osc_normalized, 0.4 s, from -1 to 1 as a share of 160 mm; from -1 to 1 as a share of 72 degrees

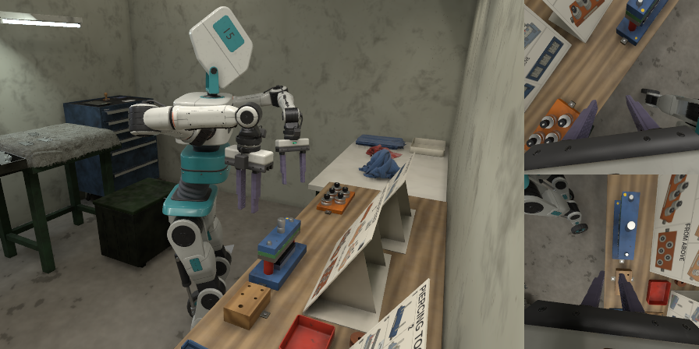R 252 -583 255, 0 0 -100, 86 -51 0, 33. L 410 -131 172, 7 -20 -98, -94 -33 0, 68. Base. Camera 304 -1550 687, -1 94 -33, 100 2 2

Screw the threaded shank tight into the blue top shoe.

done
